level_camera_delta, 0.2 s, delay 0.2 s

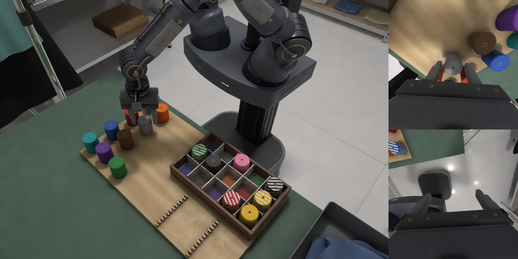R -214 520 1031, 0 100 0, -66 0 75, 110. L -171 712 654, 0 100 0, -100 0 -2, 57. Base. Camera 780, -1 76 65, 100 1 0

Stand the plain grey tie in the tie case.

R500500500500500500500 L500502500500500500483 B500500500
